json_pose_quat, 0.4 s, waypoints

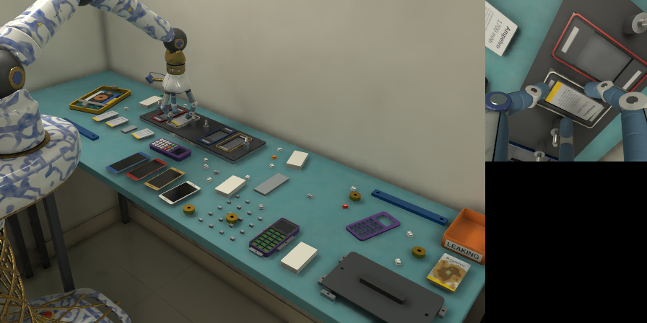R 613 28 846, 0 3 -100, 100 -1 -1, 52, tips 0 -32 147, 29 17 147, -31 18 146. Base. Camera -365 -1036 1516, 67 53 -51, 63 -77 2
{"arm": {"position": [0.613, 0.028, 0.846], "rotation": [0.011, -0.711, -0.703, -0.008], "gripper": 0.052, "thumb": [0.000, -0.032, 0.147], "index": [0.029, 0.017, 0.147], "middle": [-0.031, 0.018, 0.146]}, "base": [0.000, 0.000, 0.000]}

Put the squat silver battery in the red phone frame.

{"arm": {"position": [0.615, 0.073, 0.844], "rotation": [0.045, -0.715, -0.697, -0.013], "thumb": [0.000, -0.034, 0.147], "middle": [-0.029, 0.017, 0.147]}}
